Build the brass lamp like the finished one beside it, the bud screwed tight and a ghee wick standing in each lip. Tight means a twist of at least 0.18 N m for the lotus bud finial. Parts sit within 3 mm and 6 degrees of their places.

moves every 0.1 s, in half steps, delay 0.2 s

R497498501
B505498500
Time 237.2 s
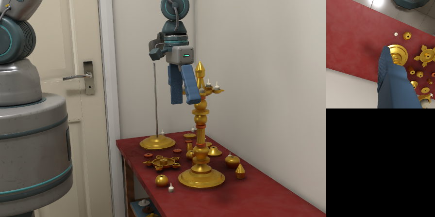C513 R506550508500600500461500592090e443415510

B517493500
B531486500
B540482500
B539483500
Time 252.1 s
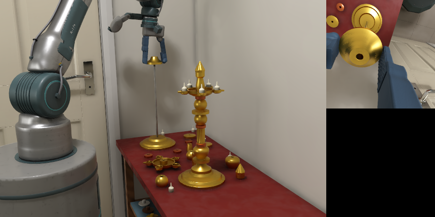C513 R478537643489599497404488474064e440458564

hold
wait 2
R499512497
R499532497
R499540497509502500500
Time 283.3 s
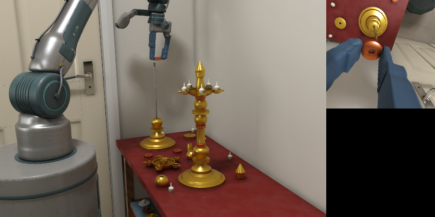C513 R483533645489599497404489473031e442461566

R499498497502500501500
hold
hold
R499498497
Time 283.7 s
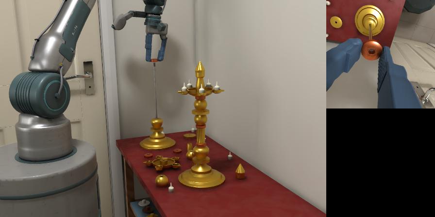C513 R482534645489599497404488474031e442460566

R499502497
R499508497
R499510497
R499508497
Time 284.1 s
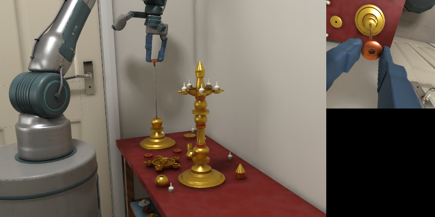C513 R482535645489599497404488474031e442461566

R499508497
R499506497
hold
hold
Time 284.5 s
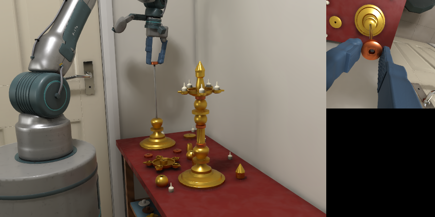C513 R482538645489599497404488474031e442461566

hold
R499502497509500500500
R498508499518502500500
R498506499533504501500
R497500501547504503500
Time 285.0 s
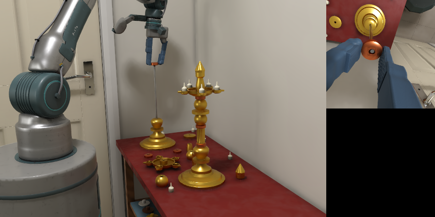C513 R482538645489599501404489473031e442459564

R497500501556504503500
R500500500558504504500
R500500500553504506500
R501500498542502509500
